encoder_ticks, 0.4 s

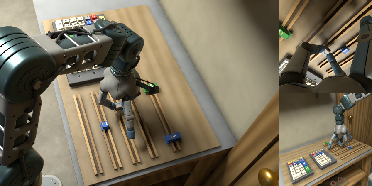R joints 16 -57 11 113 0 56 -153, 478 181 61, 0 0 -100, -97 -25 0, 14, tips 0 -16 157, 113 0 147, 0 18 157, -113 0 147. Torso joints 529. Camera 406 -337 865, 14 56 -82, 99 -10 10
2227,1402,2170,3332,2048,2689,306,14,0,-16,157,113,0,147,0,18,157,-113,0,147,529

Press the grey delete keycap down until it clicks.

2196,1443,2140,3330,2045,2723,596,0,0,-13,156,107,0,151,0,12,155,-107,0,151,529
